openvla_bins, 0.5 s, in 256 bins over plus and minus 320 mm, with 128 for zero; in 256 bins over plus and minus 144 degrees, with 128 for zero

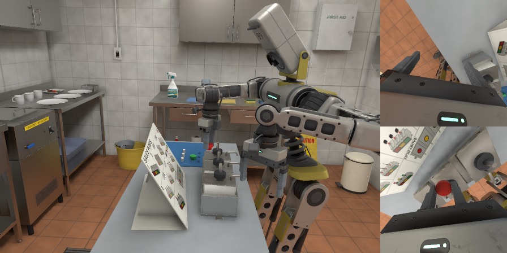R 78 76 1125, -2 96 29, 55 -23 80, 36. L 201 165 775, -3 96 28, -67 -23 70, 110. Base. Camera 607, 2 -96 -29

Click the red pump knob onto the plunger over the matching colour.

141 137 87 128 128 128 70 128 128 128 128 128 128 255 128 128 128
